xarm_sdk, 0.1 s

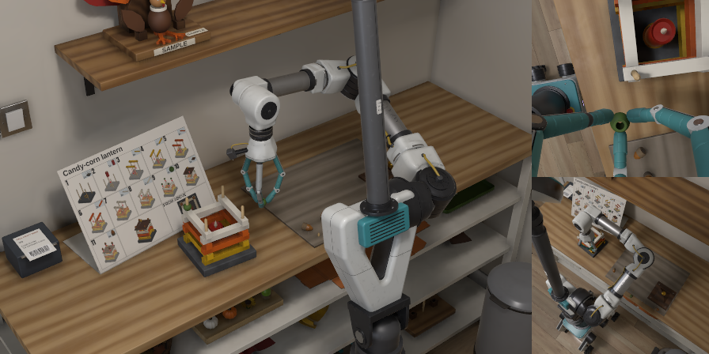R 383 109 190, -1 0 -100, 77 -64 0, 17, tips 0 -15 198, 12 7 199, -13 8 199. Base. Camera -1100 1053 1482, 69 -45 -57, -54 -84 0
arm.set_servo_cartesian([383.1, 109.3, 190.0, -179.9, 0.4, 50.3])
arm.set_gripper_position(82)
arm.move_thumb(0.0, -15.0, 198.4)
arm.move_index(12.2, 7.2, 199.1)
arm.move_middle(-13.2, 7.6, 199.0)
base.move(0.0, 0.0, 0.0)

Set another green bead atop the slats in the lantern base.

arm.set_servo_cartesian([397.0, 181.5, 217.1, -179.8, 0.0, 50.3])
arm.set_gripper_position(10)
arm.move_thumb(0.0, -7.5, 196.7)
arm.move_index(1.6, 1.1, 195.0)
arm.move_middle(-1.7, 0.3, 194.9)
base.move(0.1, -0.1, 0.0)
